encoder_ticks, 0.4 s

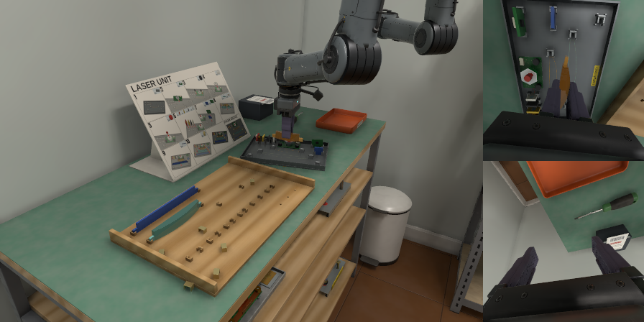R joints -9 -6 41 109 -54 -66 15, 398 -401 203, 48 -1 -88, 1 100 0, 94. L joints -4 8 -32 89 -28 -81 76, 317 64 80, 0 0 -100, -28 96 1, 16. Torso joints 728. Base. Camera -256 975 499, 58 -69 -44, -76 -64 0
1941,1976,2515,3293,1428,1299,2223,94,2004,2134,1683,3063,1731,1125,2918,16,728,0,0,2048

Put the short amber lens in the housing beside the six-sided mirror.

1942,1976,2516,3292,1426,1299,2223,94,2051,2113,1631,2962,1815,1179,2968,0,728,0,0,2048
